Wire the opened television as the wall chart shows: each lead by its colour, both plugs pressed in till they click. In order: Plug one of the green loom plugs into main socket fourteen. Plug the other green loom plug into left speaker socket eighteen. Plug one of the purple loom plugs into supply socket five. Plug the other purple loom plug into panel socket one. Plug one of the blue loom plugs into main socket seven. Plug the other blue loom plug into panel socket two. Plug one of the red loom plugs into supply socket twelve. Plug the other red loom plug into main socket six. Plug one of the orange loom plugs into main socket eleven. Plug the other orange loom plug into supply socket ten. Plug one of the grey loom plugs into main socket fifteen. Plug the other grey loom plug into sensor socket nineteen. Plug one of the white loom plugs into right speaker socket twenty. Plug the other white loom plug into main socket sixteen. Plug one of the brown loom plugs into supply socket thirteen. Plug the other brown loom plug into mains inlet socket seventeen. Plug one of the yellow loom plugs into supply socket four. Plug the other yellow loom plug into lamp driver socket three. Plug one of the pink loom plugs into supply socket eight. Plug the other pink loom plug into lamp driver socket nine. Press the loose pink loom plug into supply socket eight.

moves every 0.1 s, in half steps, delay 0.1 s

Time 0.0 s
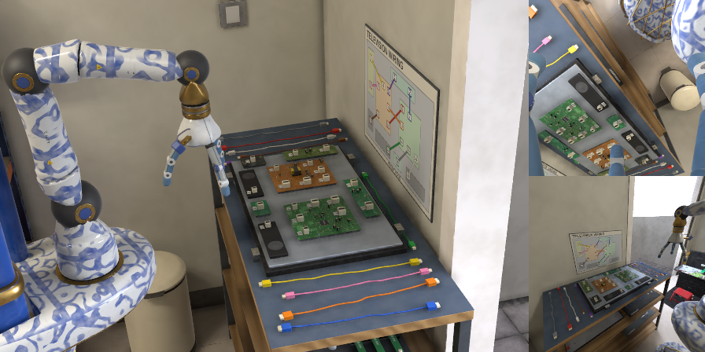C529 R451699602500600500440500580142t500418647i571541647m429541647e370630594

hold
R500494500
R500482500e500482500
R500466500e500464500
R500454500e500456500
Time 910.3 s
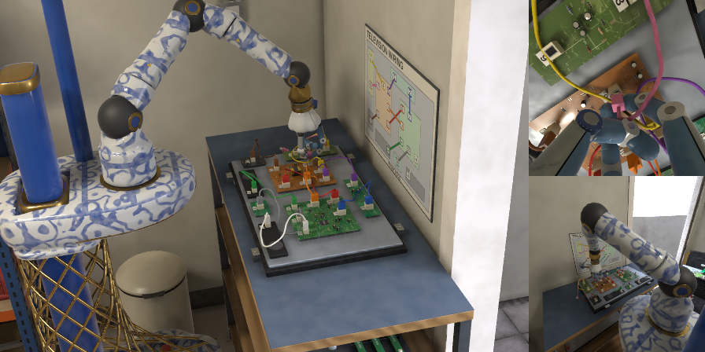C529 R513751719511599505560498420020t500529602i505512646m488497643e439645725

R500504500500522500500
R501504501500522500500
R501504501500522500500
R500504500500522500500
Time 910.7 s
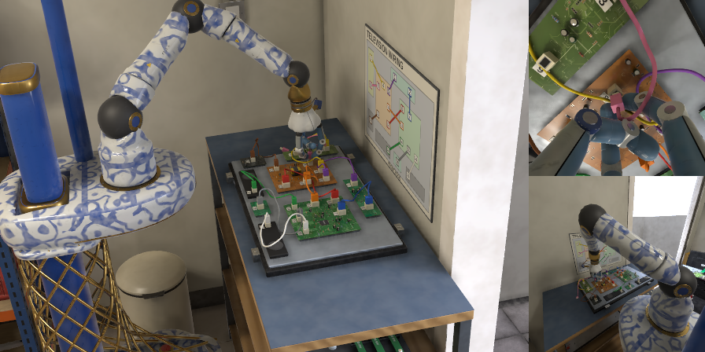C529 R514751719511599503547498412020t500529602i505511646m488497643e438646727

R500504500500522500500
R500504500500522500500
R500504500500524500500
R500504500500522500500
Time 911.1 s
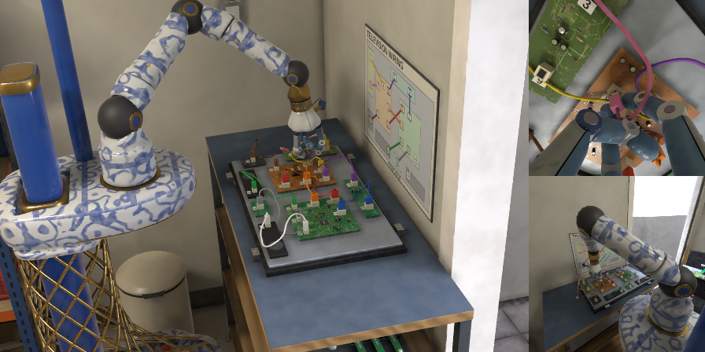C529 R514751718512599502532498405020t500529602i506510646m487497643e437647729

R501504501500512500500
hold
hold
R500502500
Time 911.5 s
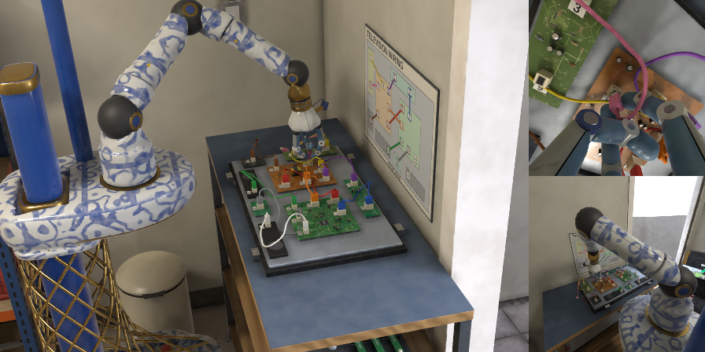C529 R514751718512599501525498403020t500529602i506510646m487498643e437648730

R500498500
R500496500
R500496500
R500496500
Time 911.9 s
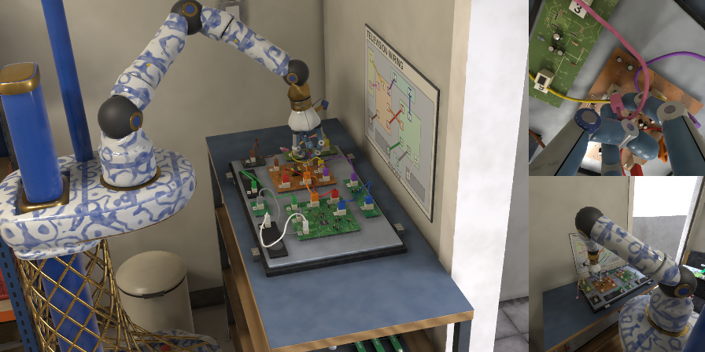C529 R514751718512599501525498403020t500528602i505511646m488497643e437648730

hold
Rt500500499i510489501m503515505
Rt500499498i513494503m498510505
Ri510496502m497507504
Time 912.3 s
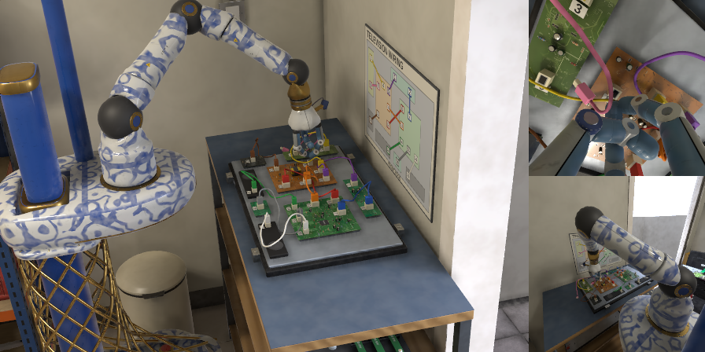C529 R514750718512599501525498403014t500528602i505507646m493503644e437648730

Rt500500499m497500501
Ri499502500m498498500
Rt500500501m499498500
Rt500500501
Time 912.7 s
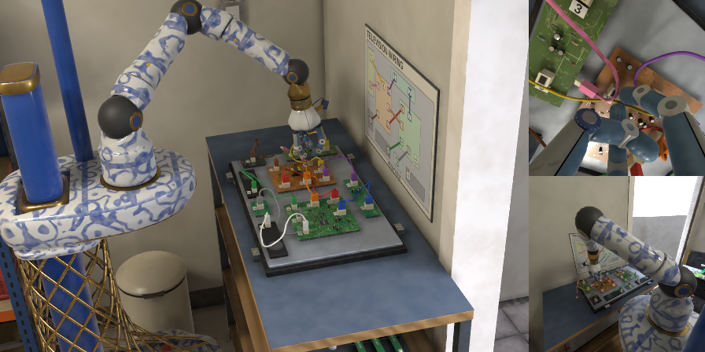C529 R514750718512599501525498403019t500528600i511505646m490507647e437648730

Rt500500502
hold
hold
Rt500500498
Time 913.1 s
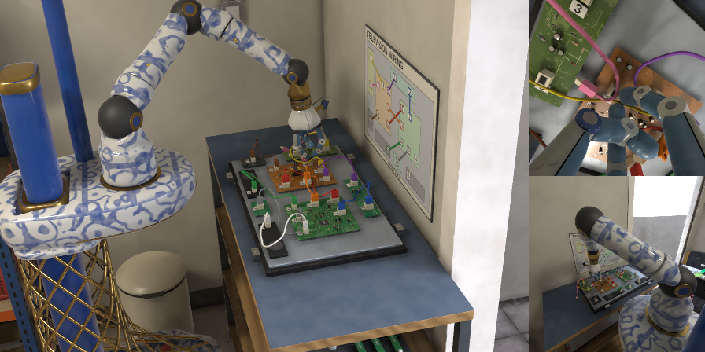C529 R514750718512599501525498403018t500528602i510506646m490506647e437648730

Ri509505500m491505500
hold
Ri509505500m491505500
hold
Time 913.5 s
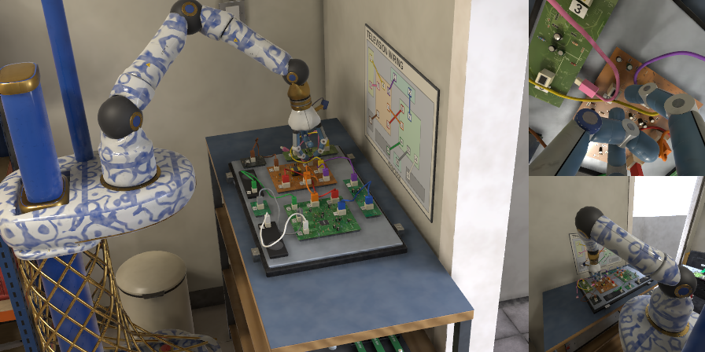C529 R514750718512599501525498403028t500528600i517510646m483509646e437648730

Rt500500501
hold
Rt500500502
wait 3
R500494500e499504504
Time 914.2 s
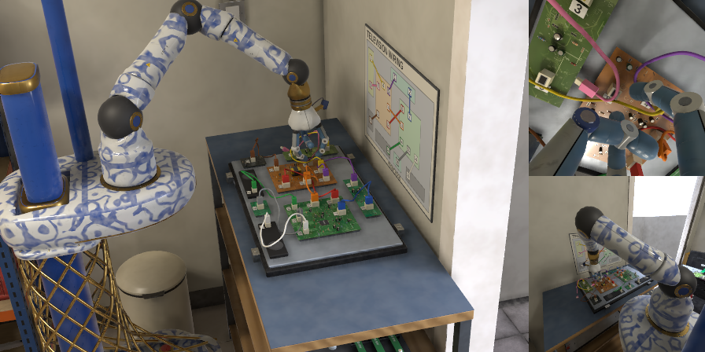C529 R514750718512599501525498403033t500528602i520511646m480511647e437648730

R500488500
R500482500500496500500
R499476499500488500500
R497478500501476501500
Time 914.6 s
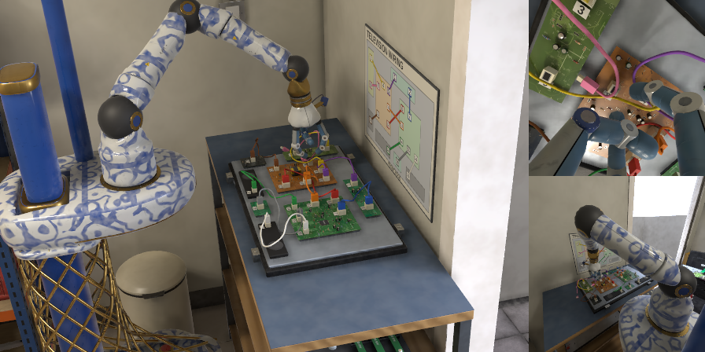C529 R514747718512599501527498404033t500528603i520511646m480511647e436647730

R496482502503464500500
R496490502503452497500
R496496502503444497500
R494500503501442496500
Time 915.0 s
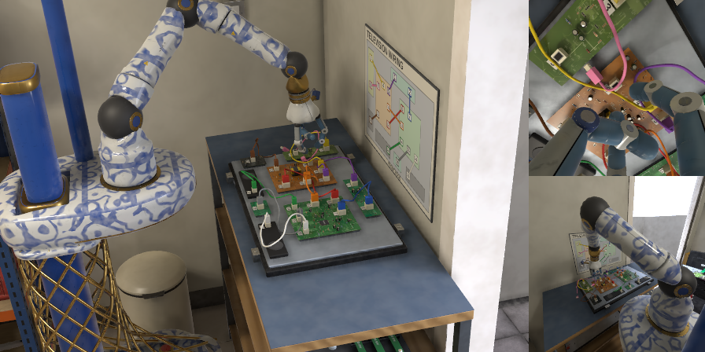C529 R513744719512599506555499417033t500528602i520511646m480511647e436641725

R494500503503440494500e506480476
R493500502504440493500
R494500500504442493500
R496500502502440491500
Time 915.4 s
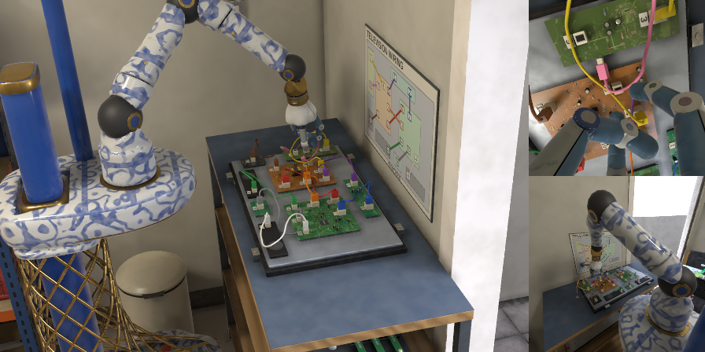C529 R512744720513598514586496449033t500528602i520511646m480511647e437637719

R494500503502440489500
R493500502502442489500
R494498500502442489500
R496500502504442487500e509490470
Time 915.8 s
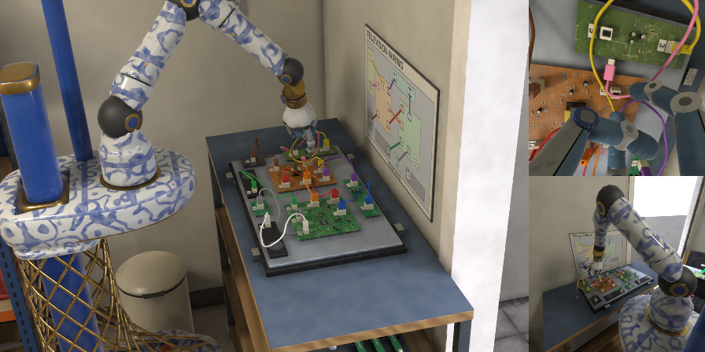C529 R510744721513597521599489492034t500528602i520511646m480511647e439632711

R494500503502442486500
R494500503502442486500
R494500500504442484500
R494500500503442481500
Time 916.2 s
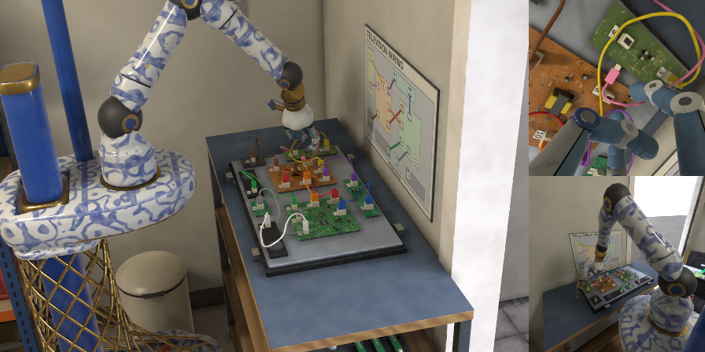C529 R509744721513595529591477535033t500528602i520511646m480511647e441630704

R494500503502444480500
R494500503502446480500
R496500502503444479500e507496474
R494500500502444477500
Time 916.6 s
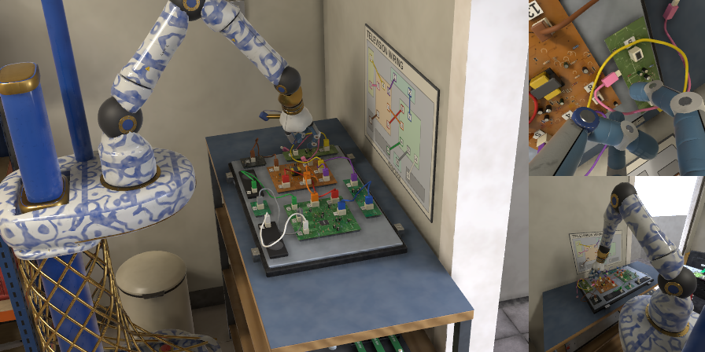C529 R508744722513592537558463572033t500528602i520511646m480511647e443628696

R493500502502446477500
R494500503503446476500
R496500502503446476500
R494500500503446473500
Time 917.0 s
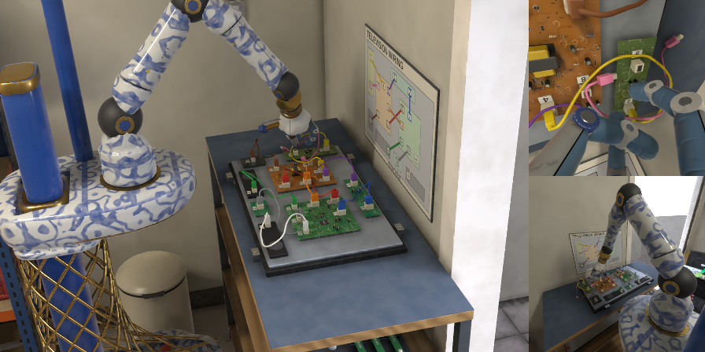C529 R507744723513589543522455586034t500528602i520511646m480511647e444627691

R493500502503448473500
R496500502502452474500
R496500502500460479500
R496500502501472484500
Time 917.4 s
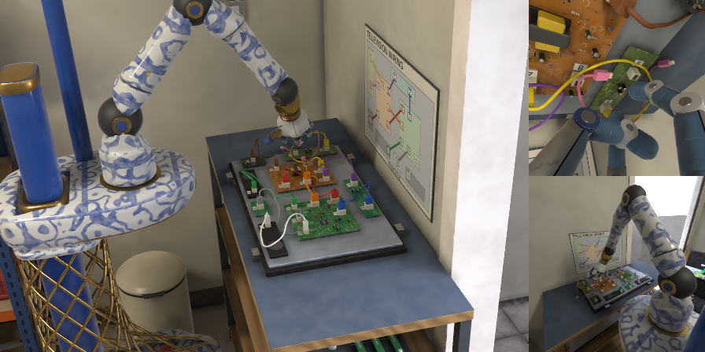C529 R506744724513586550476454586033t500528602i520511646m480511647e446627683

R497500500501484490500
R500500500501494496500
hold
R500500500
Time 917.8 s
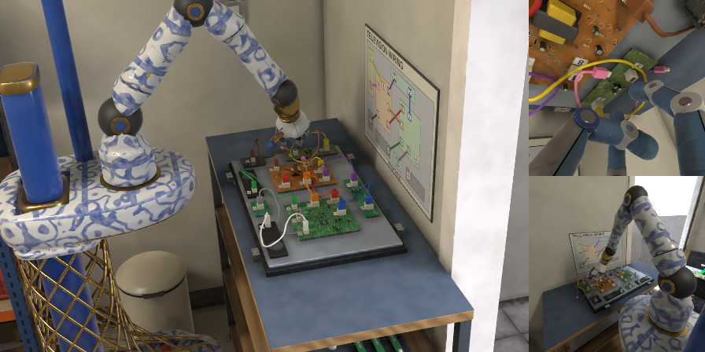C529 R505744724513585551468455583034t500528602i520511646m480511647e447628682

hold
hold
R501506499
R504514498500500497500
R508526497497502494500
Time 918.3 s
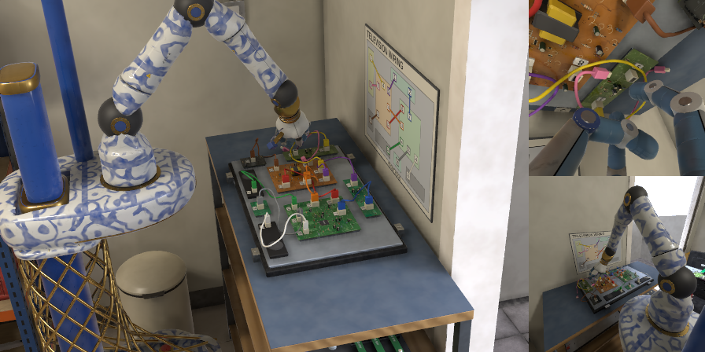C529 R506745724513585551467455583034t500528602i520511646m480511647e448628681

R511536494497502494500e520518502
R511536497498502493500
R508530500
R504522501500502497500
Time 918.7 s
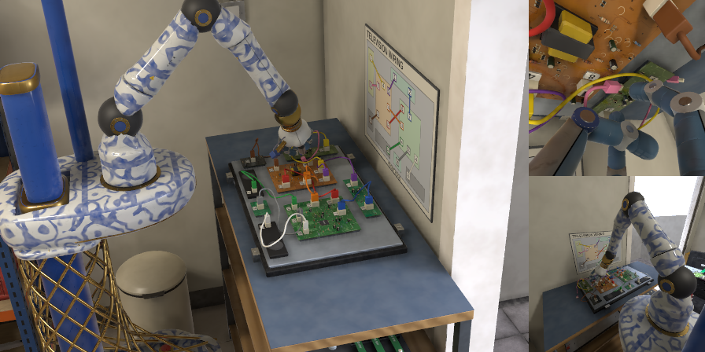C529 R508752723517585550467458584034t500528602i520511646m480511647e452632681

R504518504
R502510504
R502506504
hold
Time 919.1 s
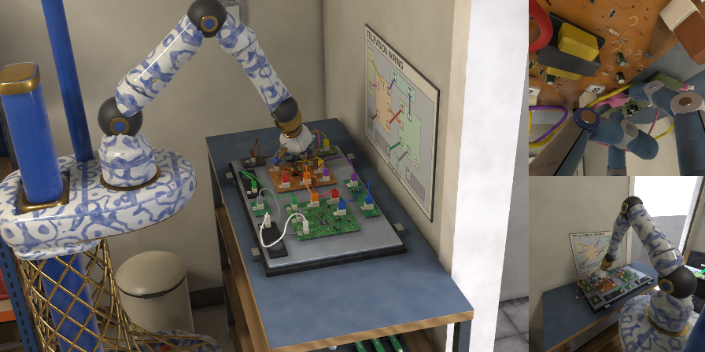C529 R509756724519585550467458584033t500528602i519512646m480511647e454634680

hold
hold
R500502500500498497500
R500504500500498494500
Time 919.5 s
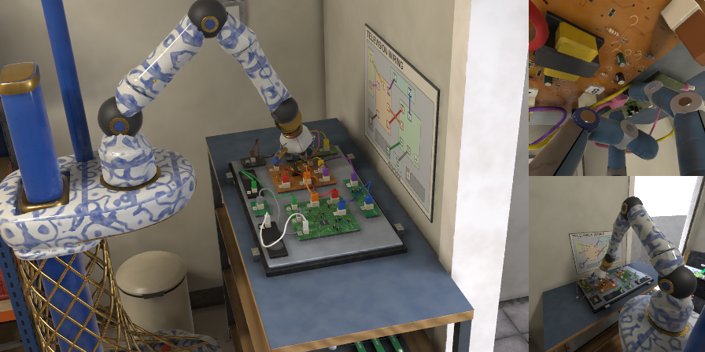C529 R509756724519585550467458584033t500528602i519511646m480511647e455635680

R500504500
hold
hold
Ri492495501m508496500
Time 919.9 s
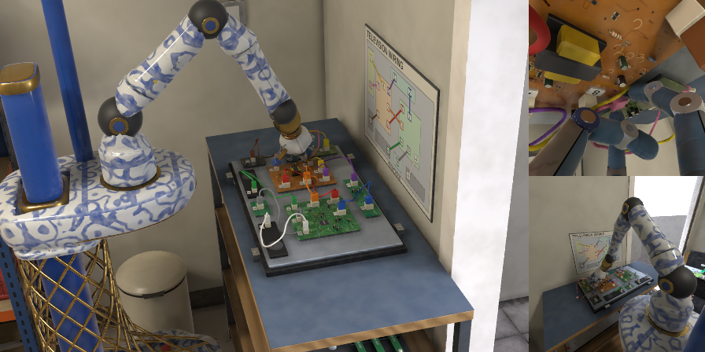C529 R509757724520584550465459584033t500528602i519511646m480511647e455635679

Rm508496501
Ri492495501m509495501
Ri491494498m510494498
Rm511493497
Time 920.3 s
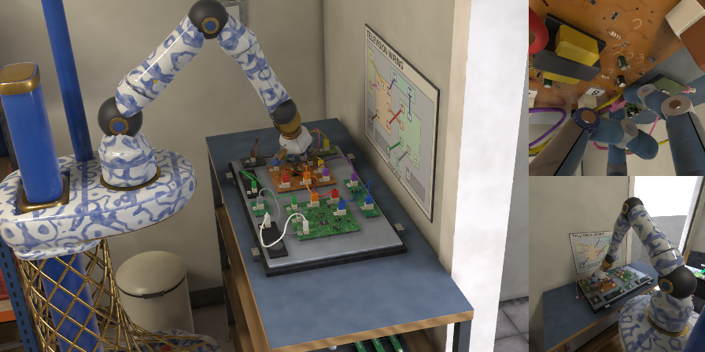C529 R509757724520584550465459584024t500528602i513509648m486508648e455635679

Ri488491495m513492495
hold
Rm512494495
Ri489494495m513496495
